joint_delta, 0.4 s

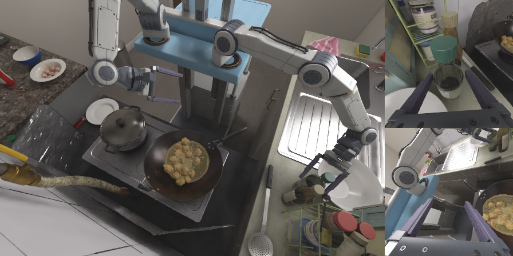R joints -19 36 93 45 88 91, 574 100 1205, -62 54 -57, 75 22 -62, 80. L joints 77 80 49 60 73 54, 598 688 979, 79 -26 -56, -31 -95 0, 80. Torso joints 850. Camera 945 346 1674, -45 -23 -86, -44 90 -1

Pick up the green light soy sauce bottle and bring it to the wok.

L500521482501497497500
